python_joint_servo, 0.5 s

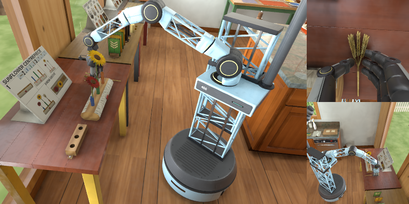R joints 68 61 4 65 -4 54 79, 407 -787 34, 1 -1 -100, -80 -60 0, 20, tips 0 -20 173, 30 23 177, 0 23 177, -30 22 177. Torso joints 502. Base. Camera 1142 337 881, -61 -48 -63, -66 75 7
arm.servo_j([1.189, 1.067, 0.064, 1.130, -0.068, 0.936, 1.373])
arm.gripper.move(0.020)
arm.move_thumb(0.000, -0.020, 0.173)
arm.move_index(0.030, 0.023, 0.177)
arm.move_middle(0.000, 0.023, 0.177)
arm.move_ring(-0.030, 0.022, 0.177)
torso.move(0.502)
base.move(0.000, 0.000, 0.000)

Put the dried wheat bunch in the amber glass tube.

arm.servo_j([1.189, 1.064, 0.064, 1.133, -0.068, 0.931, 1.374])
arm.gripper.move(0.021)
arm.move_thumb(0.000, -0.023, 0.176)
arm.move_index(0.030, 0.021, 0.178)
arm.move_middle(0.000, 0.020, 0.178)
arm.move_ring(-0.030, 0.020, 0.178)
